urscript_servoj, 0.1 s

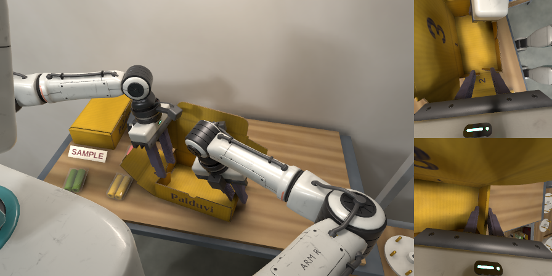R joints 79 32 -92 104 61 -100 72, 480 -194 847, 21 -33 -92, -4 -94 33, 24. L joints 80 21 -82 88 87 -84 -23, 473 16 884, -3 -22 -98, -100 -2 4, 45. Torso joints 342. Base. Camera 22 -256 1517, 67 23 -71, 36 -93 4
servoj([1.3794, 0.5574, -1.5987, 1.8134, 1.0726, -1.7413, 1.2590]) # right
rq_move(208) # right
servoj([1.3929, 0.3733, -1.4250, 1.5377, 1.5234, -1.4608, -0.4020]) # left
rq_move(166) # left
set_torso([0.342])
set_base([0.000, 0.000, 0.0000])

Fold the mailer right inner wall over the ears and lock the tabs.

servoj([1.3626, 0.6061, -1.5725, 1.8285, 1.0852, -1.6862, 1.2260]) # right
rq_move(228) # right
servoj([1.3816, 0.3673, -1.4352, 1.5216, 1.5186, -1.4573, -0.4101]) # left
rq_move(165) # left
set_torso([0.341])
set_base([0.000, 0.000, 0.0001])
